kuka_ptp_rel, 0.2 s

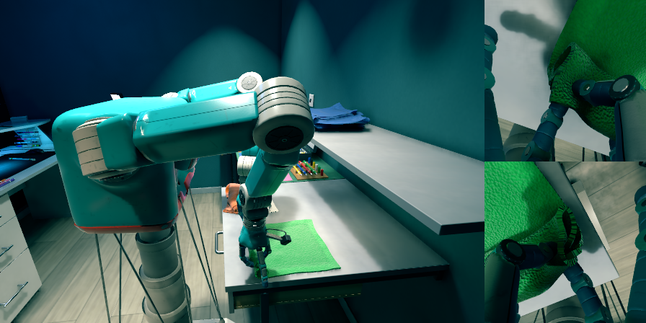R joints 102 34 -127 121 78 -39 -91, 315 -151 789, -4 0 -100, -95 -30 4, 6, tips 0 -15 122, 76 0 122, 0 4 120, -80 0 120. L joints 108 17 -126 111 -88 34 92, 315 62 789, -4 0 -100, 97 -25 -4, 6, tips 0 17 120, 75 0 122, 0 -3 123, -75 0 122. Torso joints 435. Base. Camera 273 -728 1298, 3 94 -33, 100 -5 -3

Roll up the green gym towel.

R: PTP_REL {A1 -2.04, A2 1.36, A3 2.99, A4 -6.68, A5 17.32, A6 -3.18, A7 -18.37}
R: GRIP(0.0)
L: PTP_REL {A1 -4.97, A2 3.74, A3 4.41, A4 -6.32, A5 13.63, A6 6.51, A7 -17.97}
L: GRIP(0.0)
